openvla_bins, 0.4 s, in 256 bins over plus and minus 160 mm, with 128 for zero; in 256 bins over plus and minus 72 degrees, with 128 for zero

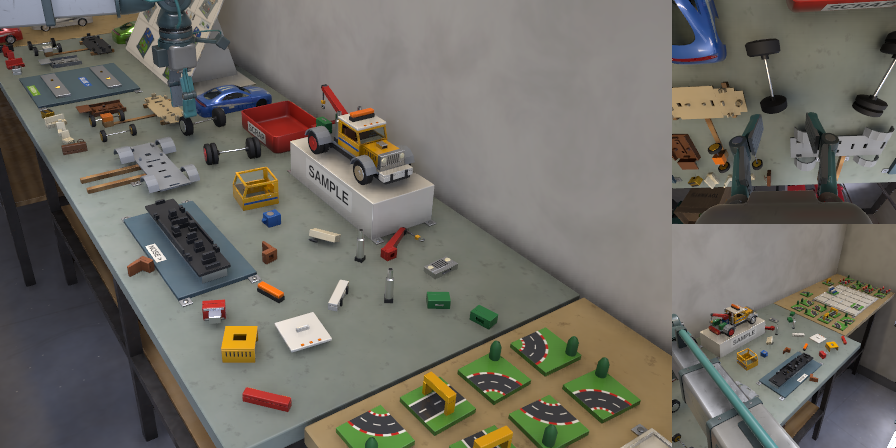R -310 -241 1422, -2 85 52, 53 45 -72, 55. Base. Camera 620, 1 -85 -53

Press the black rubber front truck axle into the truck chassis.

127 129 135 127 126 127 147 128 128 128
